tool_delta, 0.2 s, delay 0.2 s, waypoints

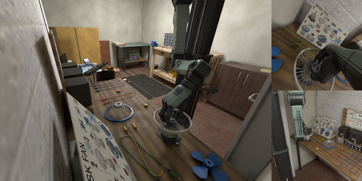R 185 388 460, 0 100 0, -91 0 -41, 39, tips 20 27 148, 31 85 150, 8 85 150, -14 51 67. Camera 1301, 1 46 89, 100 -3 0

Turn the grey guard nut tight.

R499500499500501438505t500498500i500502500m500502500r500499504
